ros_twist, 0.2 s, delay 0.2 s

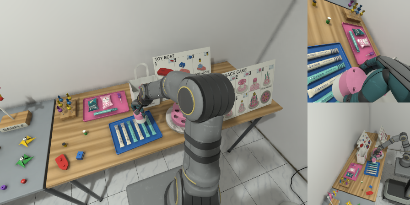R 479 49 164, -14 -9 -99, 89 42 -17, 51, tips 12 7 105, 19 71 106, 3 70 105. Base. Camera 14 133 776, 63 -22 -75, -33 -94 0

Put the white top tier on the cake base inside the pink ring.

twist: {linear: {x: -0.001, y: -0.218, z: 0.056}, angular: {x: -0.01, y: -0.08, z: -0.13}}
gripper: {position: 0.036}
thumb: {thumb_x: 0.000, thumb_y: 0.000, thumb_z: 0.000}
index: {index_x: 0.000, index_y: 0.000, index_z: 0.000}
middle: {middle_x: 0.000, middle_y: 0.000, middle_z: 0.000}
cmd_vel: {linear: {x: 0.000, y: 0.000}, angular: {z: 0.00}}
